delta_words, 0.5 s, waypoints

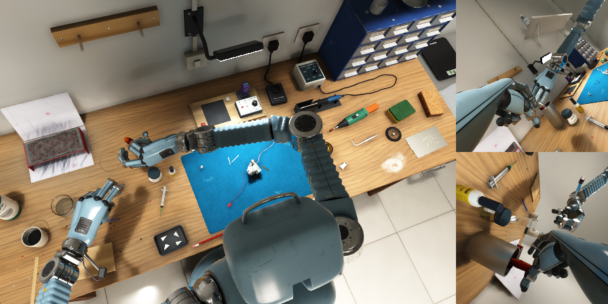R -213 1045 426, -62 36 70, -72 9 -68, 69, tips 16 46 128, 26 131 128, 7 132 127, -9 63 71, -21 61 63. L -258 1023 242, 15 87 48, -27 50 -82, 28, tips 17 -67 126, 26 -111 127, 7 -111 127, -9 -63 72, -21 -61 63. Camera 1187, 7 93 36, 100 -8 0

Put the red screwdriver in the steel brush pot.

R right 43 up 86 near 51 open 1t500500500i500500500m500500500r500500500l501500500 L right 0 close 1t500500500i500500500m500500500r500500500l501500500
